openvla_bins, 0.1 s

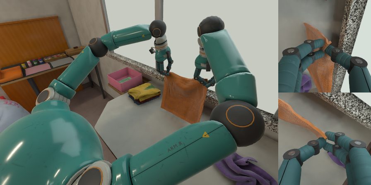R 287 -40 594, 28 67 68, 92 1 -39, 0, tips 0 -6 143, 12 8 146, -12 3 145. L 148 -110 746, 30 68 67, 71 -63 32, 0, tips 0 8 144, 12 -9 146, -12 -7 145. Base. Camera 598, -8 -83 -56

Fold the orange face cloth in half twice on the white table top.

132 129 130 128 128 126 0 128 128 128 128 128 128 128 128 128 131 129 131 129 129 127 0 128 128 128 128 128 128 128 128 128 128 128 128
